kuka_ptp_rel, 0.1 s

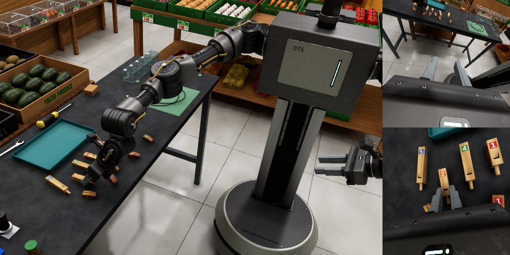R joints 76 31 -83 30 -68 -39 -8, 671 -578 18, 13 -57 -81, -99 -6 -12, 17. L joints 63 44 -51 110 -64 25 -115, 473 102 214, -13 -87 -47, -99 10 7, 40. Torso joints 698. Camera 1297 1 843, -76 -28 -59, -39 92 7

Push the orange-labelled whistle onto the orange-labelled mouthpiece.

R: PTP_REL {A1 0.44, A2 0.30, A3 0.14, A4 0.68, A5 -0.83, A6 -0.27, A7 0.46}
R: GRIP(0.0)
L: PTP_REL {A1 0.28, A2 -0.40, A3 -0.28, A4 -0.23, A5 -0.23, A6 -0.14, A7 -0.15}
